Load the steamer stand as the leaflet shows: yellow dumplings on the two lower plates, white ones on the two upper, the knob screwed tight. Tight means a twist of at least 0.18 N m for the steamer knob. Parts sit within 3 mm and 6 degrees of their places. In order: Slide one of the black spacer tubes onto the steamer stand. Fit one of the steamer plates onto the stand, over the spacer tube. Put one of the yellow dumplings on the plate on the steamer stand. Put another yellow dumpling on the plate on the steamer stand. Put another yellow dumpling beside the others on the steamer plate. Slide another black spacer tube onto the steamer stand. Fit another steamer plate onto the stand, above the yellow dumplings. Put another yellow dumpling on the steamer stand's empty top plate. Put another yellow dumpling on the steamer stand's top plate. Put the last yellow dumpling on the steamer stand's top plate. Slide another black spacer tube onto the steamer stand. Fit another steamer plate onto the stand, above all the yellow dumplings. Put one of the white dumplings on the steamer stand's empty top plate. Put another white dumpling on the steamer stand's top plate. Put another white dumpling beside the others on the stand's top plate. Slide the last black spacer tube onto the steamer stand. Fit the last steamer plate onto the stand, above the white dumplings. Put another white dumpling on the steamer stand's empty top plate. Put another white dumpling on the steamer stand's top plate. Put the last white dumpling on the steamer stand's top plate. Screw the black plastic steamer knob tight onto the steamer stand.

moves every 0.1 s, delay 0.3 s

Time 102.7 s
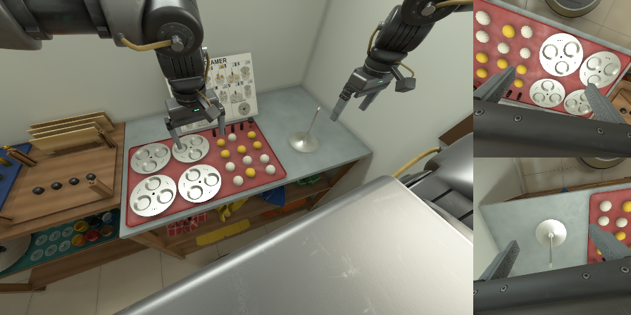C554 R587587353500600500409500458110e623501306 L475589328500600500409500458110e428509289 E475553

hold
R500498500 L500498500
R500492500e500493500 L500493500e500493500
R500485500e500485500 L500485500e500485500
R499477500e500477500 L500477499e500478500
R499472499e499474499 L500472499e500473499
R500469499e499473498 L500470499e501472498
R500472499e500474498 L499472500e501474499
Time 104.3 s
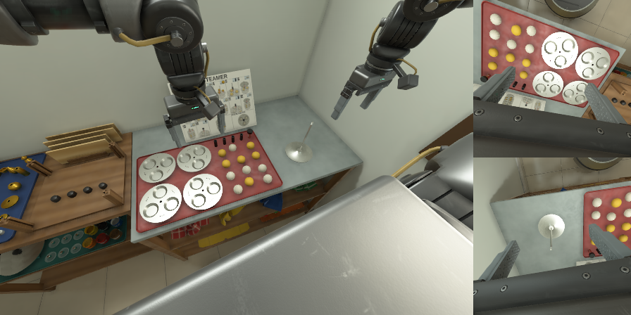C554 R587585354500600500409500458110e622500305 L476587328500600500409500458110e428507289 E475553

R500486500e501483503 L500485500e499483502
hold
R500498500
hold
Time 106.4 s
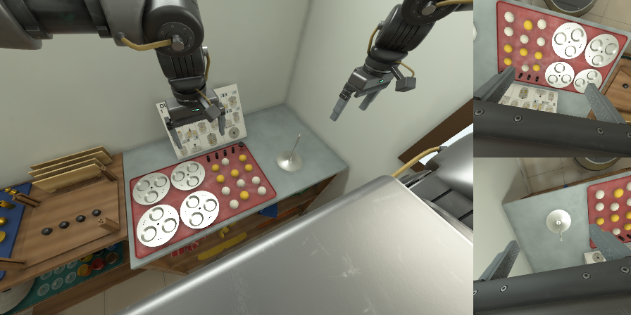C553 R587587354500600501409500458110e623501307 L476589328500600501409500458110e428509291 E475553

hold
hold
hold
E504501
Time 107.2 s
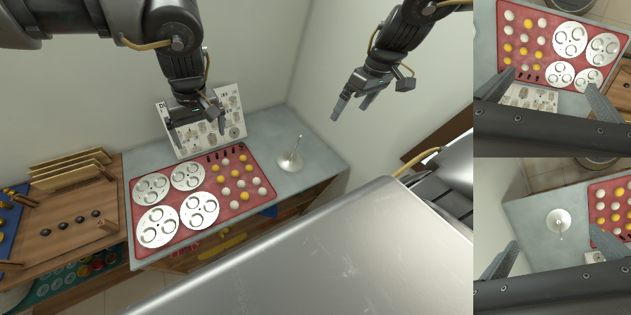C554 R587587353500600500409500459110e623500304 L476589328500600500409500459110e428508289 E476553

hold
hold
hold
hold
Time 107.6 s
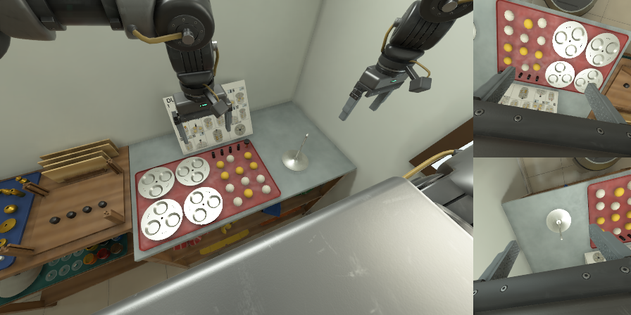C554 R592587350500600500407500462110e626500300 L480589329500600500407500462110e431508293 E478554

hold
L494503498500495500460e495498499
L488508498500490500460e490496497
L481512497500484500460e484494495
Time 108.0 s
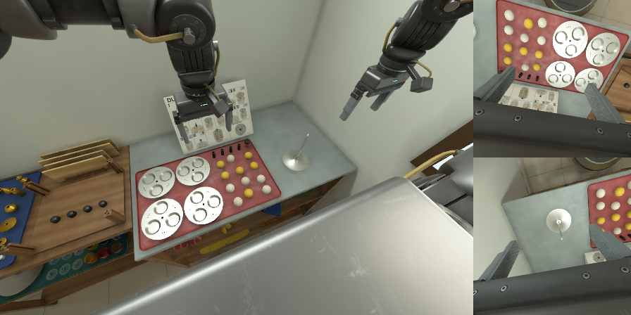C555 R592587349500600500407500463110e626500300 L480589329500600500407500462110e431508293 E478554

L477514496500480500460e482494494
L474515495500478500460e480496495
L474516495500478500460e477502497
L474516495500479500460
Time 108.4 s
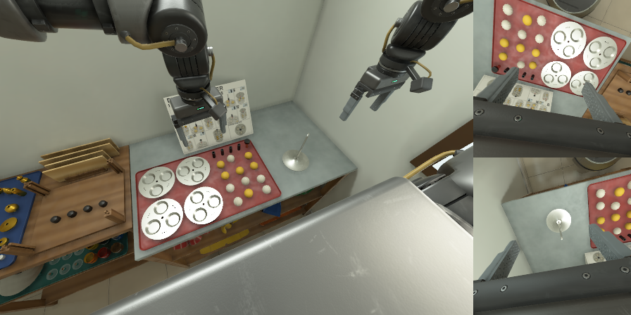C555 R592587349500600500407500462110e626500300 L474593328500600500416500446079e426506291 E478554

L475516495500478500460
L474516496500478500465
L475516495500478500500
L474516495500478500500
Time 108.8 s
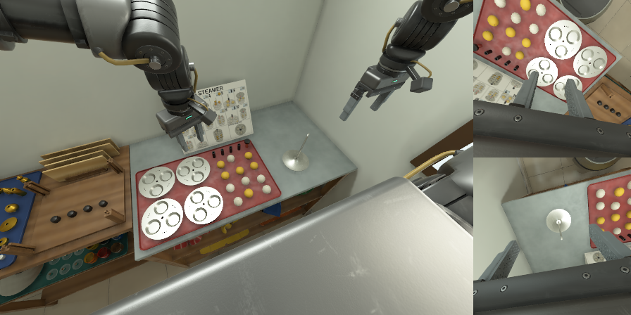C555 R592587349500600500407500463110e626500300 L466598326500600500432500427028e417509291 E478554

L475516495500478500500
L474516495500478500500
L475516495500479500500
L475516495500478500500
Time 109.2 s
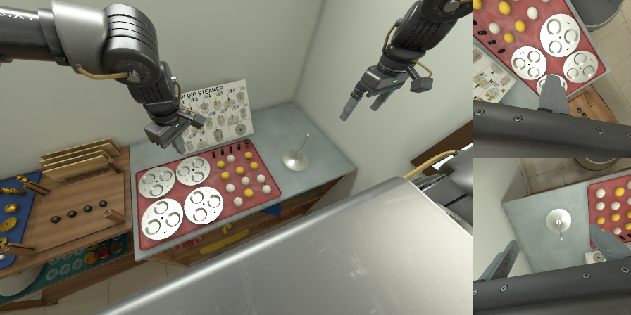C555 R592587349500600500407500463110e626500300 L456604324500600500456500410000e408514290 E478554

L475516496500478500500
L474516495500478500500
L475516495500479500500
L475516495500479500500
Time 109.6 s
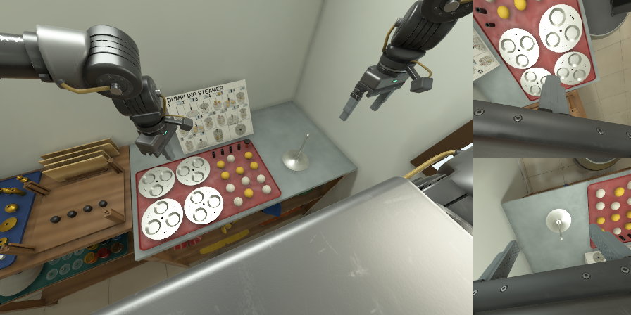C555 R592587349500600500407500463110e626500300 L446611322500600500487500401000e399519289 E478554

L475516496500478500500
L474516495500478500500
L475516495500478500500
L475516495500478501500
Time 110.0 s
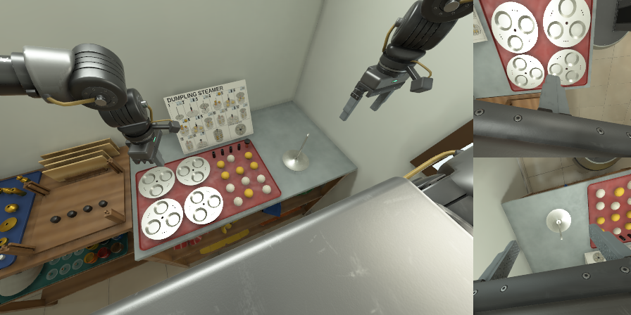C555 R592587349500600500407500463110e626500300 L437617321500600500512500401000e391525287 E478554

L475516495500478501500
L475516495500478500500
L474516495500478500500
L474516496500478500500
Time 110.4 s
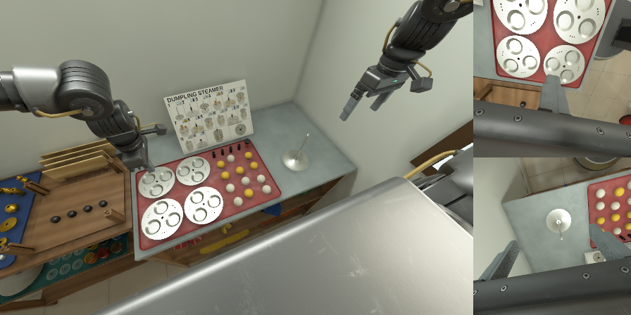C555 R592587349500600500407500463110e626500300 L428623319500600500540500408000e384530283 E478554

L474516496500479500500e484511489
L475516495500479500500e485510489
L475516495500478500500
L476516495500478500500
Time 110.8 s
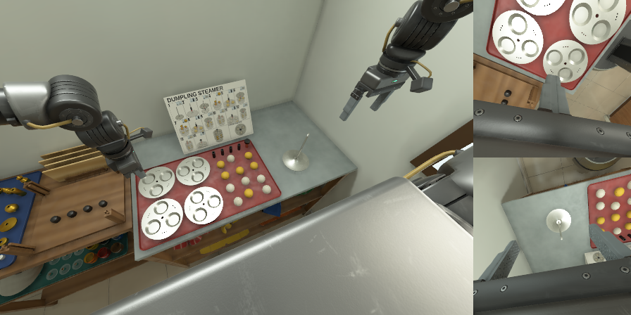C555 R592587349500600500407500463110e626500300 L417630317500600500567500426000e377536279 E478554

L475516495500478500500
L474516495500478500500
L475516496500478501500
L475517495500479501500
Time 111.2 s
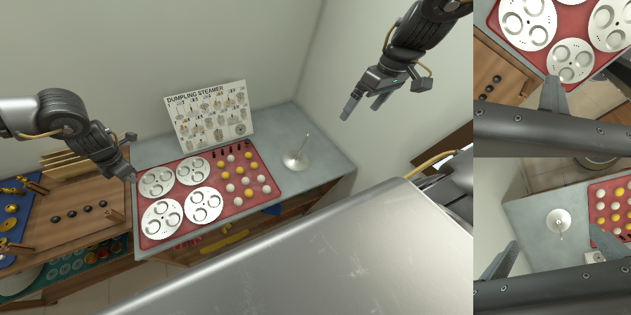C555 R592587349500600500407500463110e626500300 L409635316500600499583499445000e371540275 E478554

L476515496500479500500
L480513496501482500500
L485509497501487500500
L492505498500493500500
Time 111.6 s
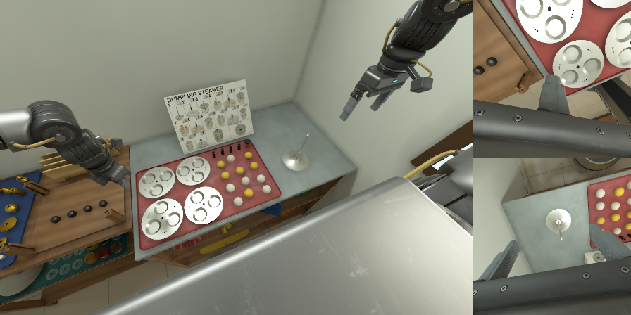C555 R592587349500600500407500463110e626500300 L399641314500600499596500471000e366546270 E478554

hold
L500500500
hold
L500500500
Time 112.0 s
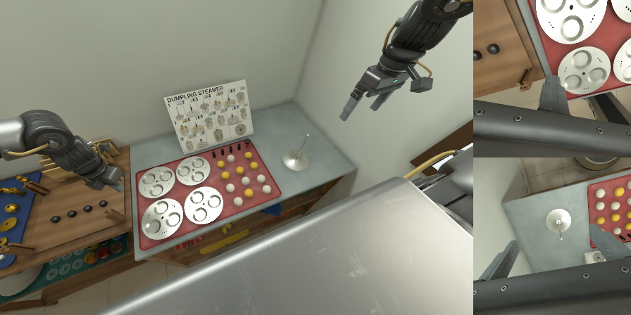C555 R593587349500600500407500463110e627500300 L394644313501600500599499487000e364548268 E478554

hold
R500501499
R502502499500500502500
R505505499501499503500
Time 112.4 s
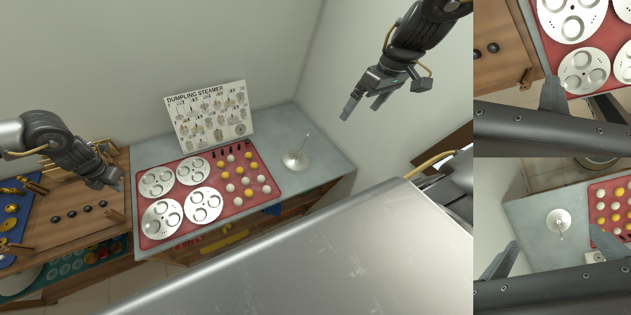C555 R592587349500600500407500463110e626500300 L394644313500600500599500487000e364548268 E478554

R507507499501499504500
R507510498501498505500
R506513499501497507500
R504516499502496508500
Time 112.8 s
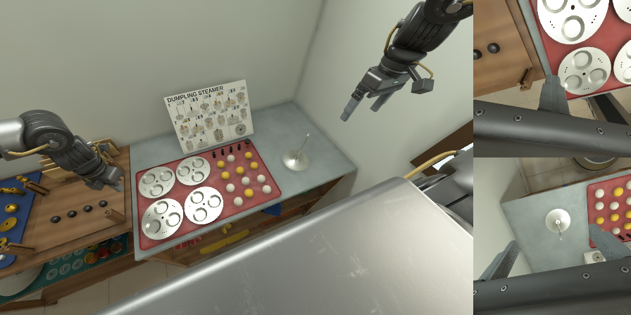C555 R594588349497600501408498462110e630503298 L394645313500600500599500486000e364548268 E478554

R503520499502496509500
R499523499503495510500
R495527499503493511500e521544494
R488530501503490512500e519550498
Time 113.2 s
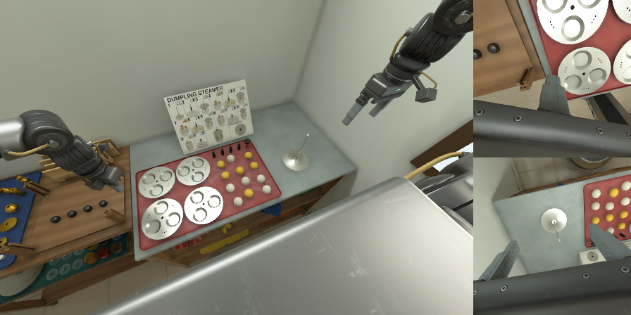C555 R596594349487599503410489458110e637513295 L394644313500600500599500486000e364548268 E478554

R481532502503488513500e515555503
R472533504504486513500e509556508
R462533506505484513500e505557513
R453531507506481513500e496557521
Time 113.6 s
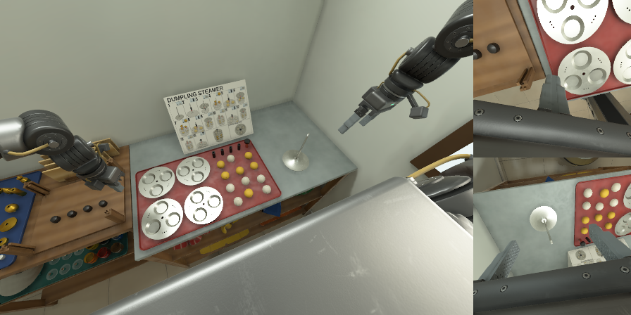C555 R592605349471596504418477447110e644531294 L394644313500600500599500486000e364548268 E478554

R443528508507478513500e490557527
R434524509509476512500e482553532
R427519509511473511500e473547540
R421512508512471510500e465539545
